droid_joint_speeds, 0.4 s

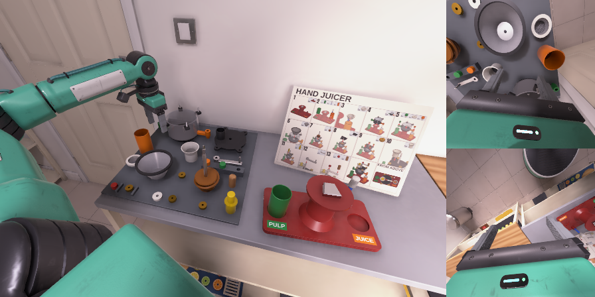R joints 7 117 24 121 -50 100 -141, 360 -388 381, 0 0 -100, 0 100 0, 110. L joints 121 87 -115 97 92 -95 2, 478 607 162, 1 -1 -100, 13 99 -1, 74. Torso joints 545. Base. Head 36 40. Camera 121 51 566, 62 45 -64, 59 -81 0

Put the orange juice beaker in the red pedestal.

[0.00, 0.00, 0.00, 0.00, 0.00, 0.00, 0.00, 0.00, -0.09, 0.14, 0.10, -0.36, -0.11, -0.01, -0.52, 0.32, 0.000, 0.000, 0.000, 0.000, 0.00, 0.00]
